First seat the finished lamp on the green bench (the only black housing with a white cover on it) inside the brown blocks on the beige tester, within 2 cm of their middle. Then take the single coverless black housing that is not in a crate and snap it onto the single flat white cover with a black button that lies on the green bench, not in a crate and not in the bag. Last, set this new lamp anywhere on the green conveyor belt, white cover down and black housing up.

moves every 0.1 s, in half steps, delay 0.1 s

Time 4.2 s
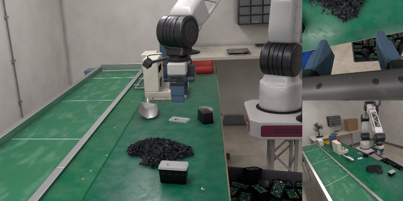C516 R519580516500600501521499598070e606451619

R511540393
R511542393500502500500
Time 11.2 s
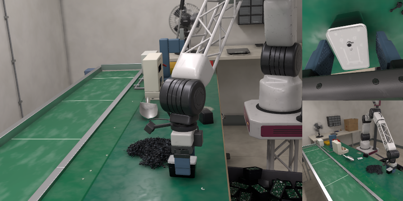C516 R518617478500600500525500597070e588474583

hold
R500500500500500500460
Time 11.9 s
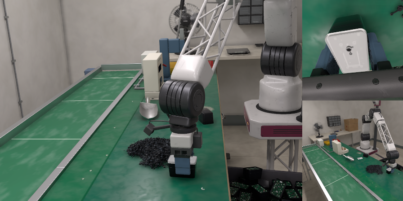C516 R517618479500600500525500597043e588475582

hold
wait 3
R501482503
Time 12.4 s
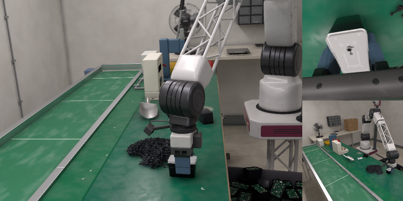C516 R517618479500600500525500597042e588475582

R499462509
R499442518
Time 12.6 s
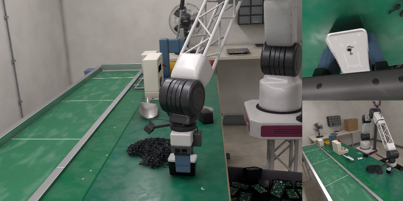C516 R517614479500600500525500597042e589472584

R501436526
R501436533
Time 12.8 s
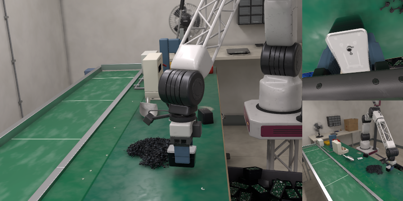C516 R517609481500600500525500597042e590471586

R501444542502504501500
R501454549500506500500e521472547
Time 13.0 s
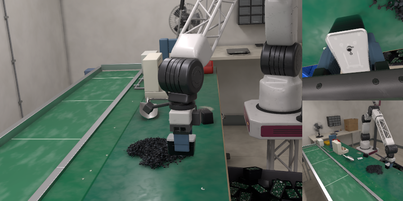C516 R517602487500600500526500597042e593464593

R503462555501508498500
R503472562501510498500
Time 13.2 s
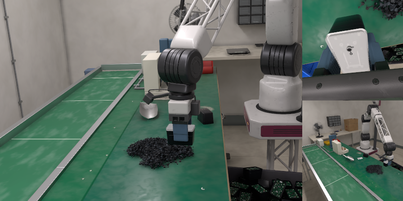C516 R518597492500600500528500596042e595461598

R504478569500512500500
R503486578500516500500
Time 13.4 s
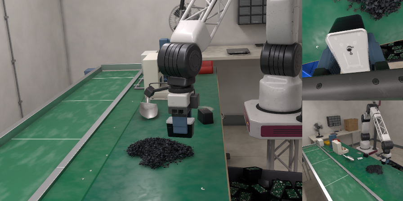C516 R518595500500600500533500595042e597458603

R502494587502520501500
R503498599502524501500
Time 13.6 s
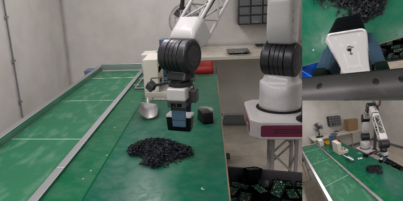C516 R518594509500600500539500592042e599455609

R505500607500526500500
R505500610501528498500
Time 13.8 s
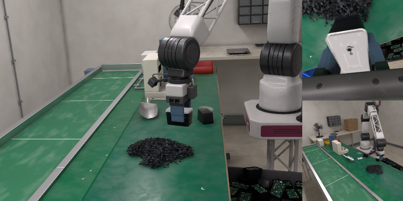C516 R519594520500600500548501588042e602452616

R503500610501528498500
R503500610500528500500e531484567
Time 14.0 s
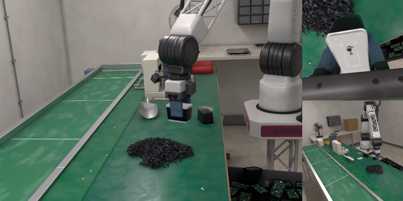C516 R519594532500600500557500582042e605450623

R505500610502528501500
R504498611502526501500
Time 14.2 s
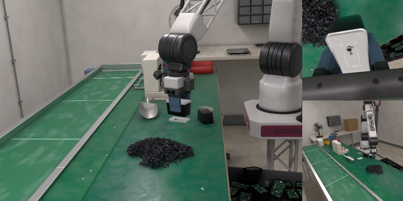C516 R520594544500600500565500576042e608448630

R504500611500526500500
R504500611501528498500
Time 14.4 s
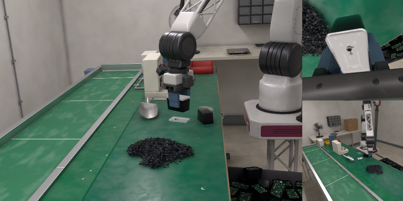C516 R520594556500600499572501569042e612446637

R505500610503528499500
R504500609502528501500
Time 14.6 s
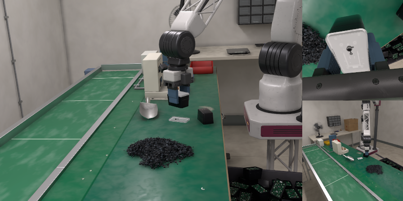C516 R521594568500600500579500561042e615444642

R503500610500528500500e540494551
R504500611500528500500
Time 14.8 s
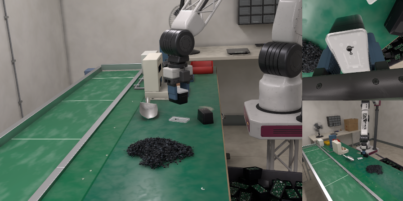C516 R521594579500600499585500552042e620444648

R503498610500528500500
R503500610503526499500
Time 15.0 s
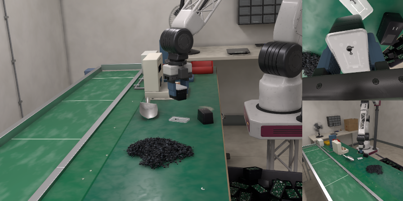C516 R522594588500600499589501546042e622443650

R504500611503526499500
R504498611502528501500
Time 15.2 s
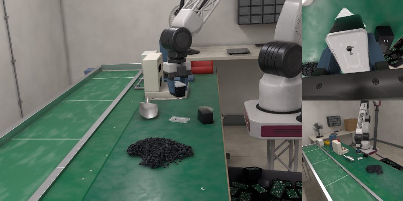C516 R522594603500600500594500534042e628442656

R503498610500528500500
R503498610500528500500e536500526
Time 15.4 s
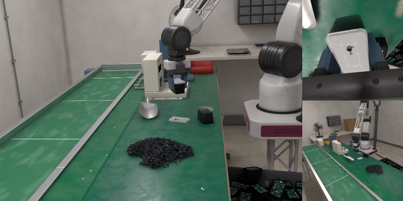C516 R522594612500600499596500527042e630441658

R503500610503528499500e535502520
R503498610503526499500
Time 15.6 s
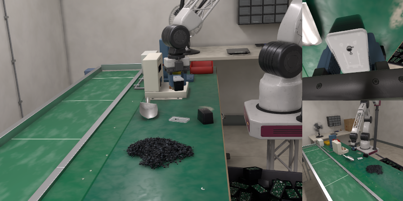C516 R523594627500600499599500514042e635441662

R504500611502526501500
R502500612502526501500
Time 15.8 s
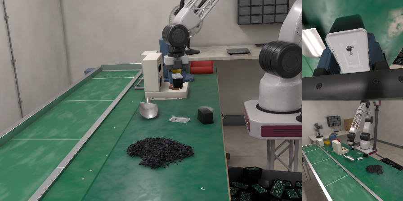C516 R524594638500600499600500504042e639441663

R502498612501526498500
R503498610501522498500
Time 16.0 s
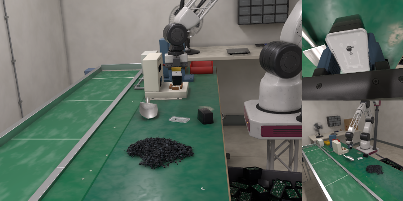C516 R524594647500600499600500497042e640441664

R503498610502516501500e514502504
R502498612502510501500e511504502
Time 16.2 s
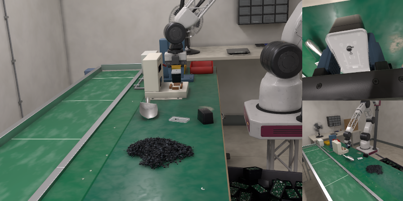C516 R524594662500600499599500488042e642440665

R501498609502506501500
R502504596
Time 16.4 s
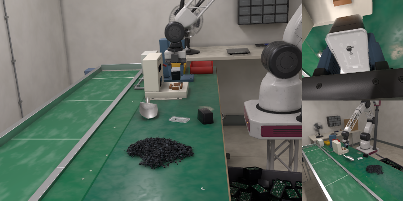C516 R525594674500600499599500485042e642441665

R502510580
R501524561
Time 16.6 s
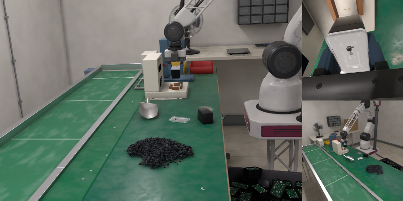C516 R525595682500600499599500485042e641441665

R499536546
R498540527
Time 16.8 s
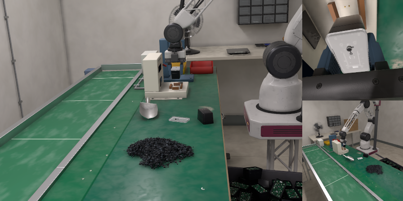C516 R525599687500600500599500485042e637442666

R498536511
R500522504
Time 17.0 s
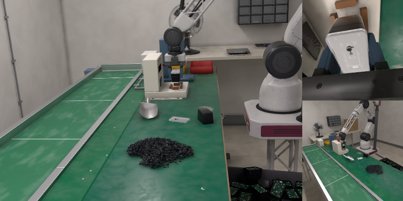C516 R525603689500600500599500485042e634443667

R499508502
hold
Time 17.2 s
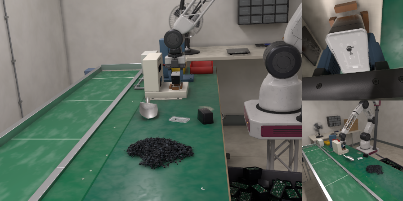C516 R525604689500600500599500485042e633443667

hold
R499508497
R499514497
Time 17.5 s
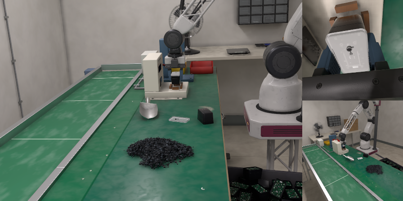C516 R525604689500600500599500485042e633443667

R499518497
R501518498
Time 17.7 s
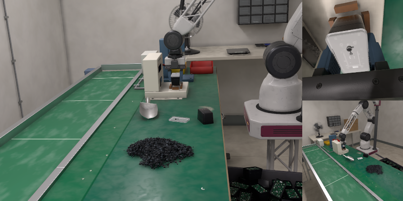C516 R525606689500600500599500485042e631443667

R500518500
R500516500
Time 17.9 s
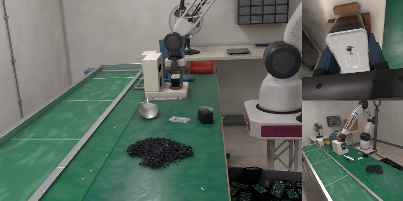C516 R525608688500600500599500485042e630444667

hold
R500502500
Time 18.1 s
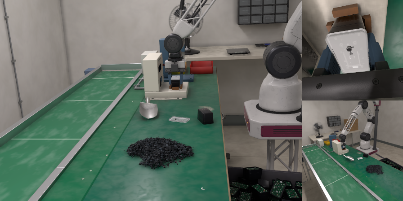C516 R525610688500600500599500485042e629444668

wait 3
R500500500500500500528
hold
hold
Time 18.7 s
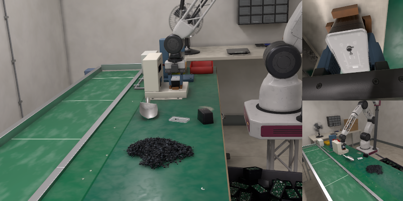C516 R525610688500600500599500485042e629444668

hold
hold
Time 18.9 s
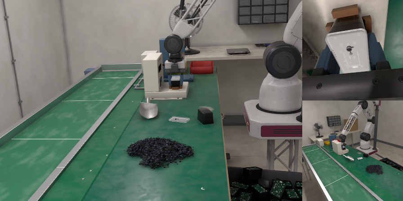C516 R525610688500600500599500485059e629444668

hold
hold
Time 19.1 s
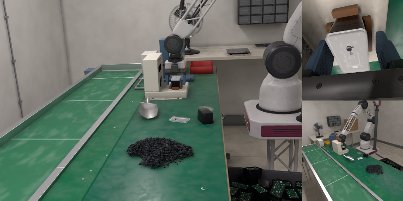C516 R525610688500600500599500485070e629444668

hold
R500490500
R500474500e524498495
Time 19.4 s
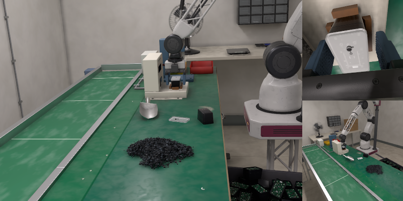C516 R525609688500600500599500485070e629444668

R500454500
R499438497
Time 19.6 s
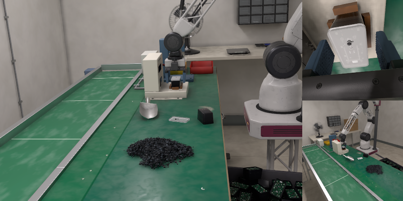C516 R525604688500600500599500485070e633443667

R503436488
R506450474500498500500
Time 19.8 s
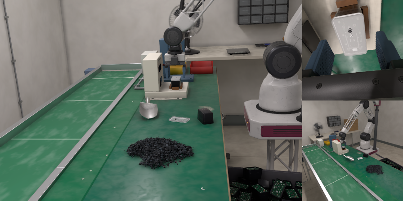C516 R525599688499600500599501485070e636442666

R508466454500496500500
R513484434
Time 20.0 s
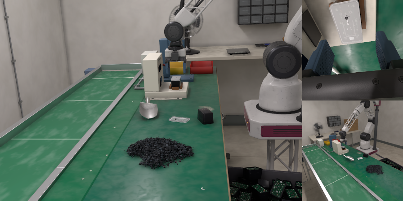C516 R526593683499600500599501487070e643440665

R517496415499494497500
R520500403498490499500e528502500
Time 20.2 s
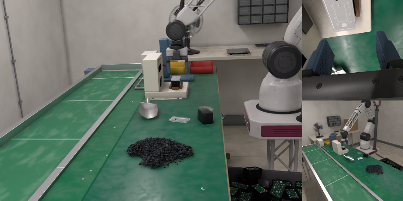C516 R528593674500600500599500488070e645440664

R522500395500488500500e529504503
R523502393500490500500e520502505
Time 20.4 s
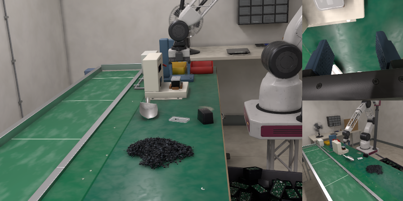C516 R530593663500600501600500493070e649440665

R523502393498490499500e512500507
R521500392498490499500e508500507
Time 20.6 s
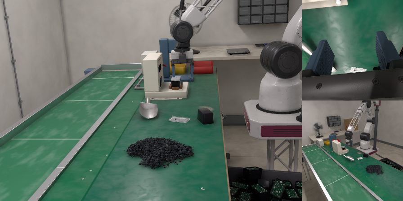C516 R533593652500600501600500496070e650440665

R521500392498488499500
R521502392497488501500
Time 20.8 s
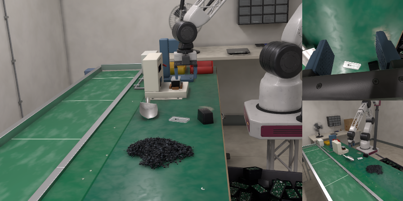C516 R535593640500600501600500500070e650440666

R521502392497490501500
R521500392500490500500
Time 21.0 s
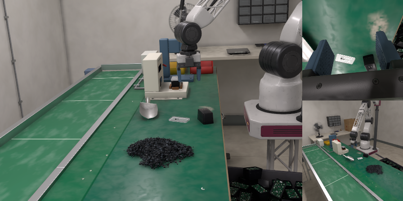C516 R537593632500600500600500503070e650440666

R521500392500488500500
R521504392498488499500e477504491
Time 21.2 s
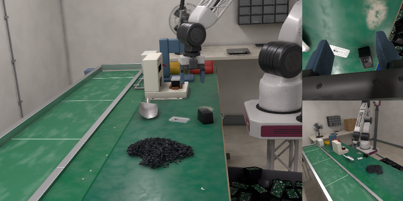C516 R539593620500600501600500507070e648440666

R523510393498490499500
R522514395498490499500
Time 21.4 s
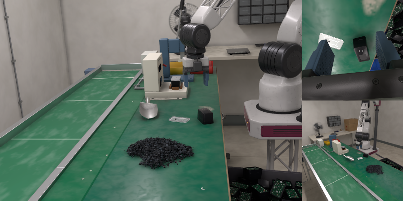C516 R542594606500600501599500512070e644441665

R520520394498488499500
R519526395498490499500
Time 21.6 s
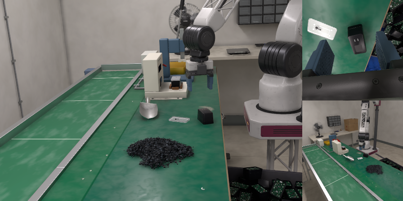C516 R544596595500600501599500516070e639441661

R519530400497492501500
R519536412498494499500
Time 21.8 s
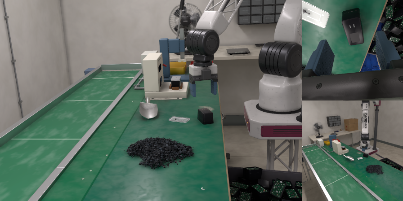C516 R546599584500600501598500519070e635442657

R515532427498496499500e467518462
R510524448
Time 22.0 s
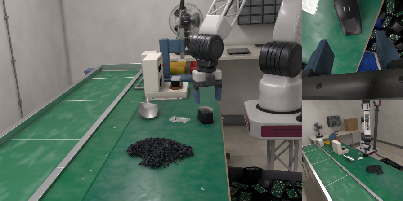C516 R548602576500600501598500521070e631443652

R505516468
R502508485
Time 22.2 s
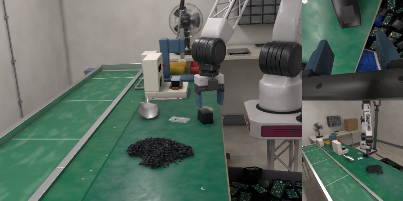C516 R549604573500600500598500521070e629444650

hold
R500500500
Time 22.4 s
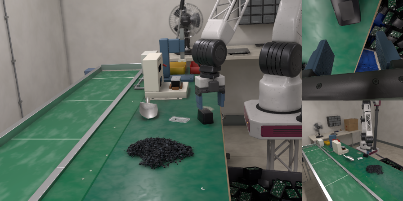C516 R549604572500600500598500521070e629445650

R499500502500498500500
R500500500
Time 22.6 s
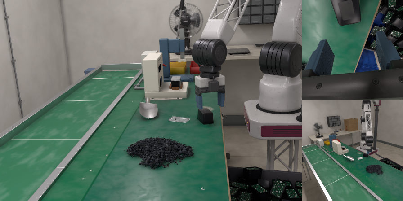C516 R549604572500600500598500521070e629445650

R500500500
R499506506
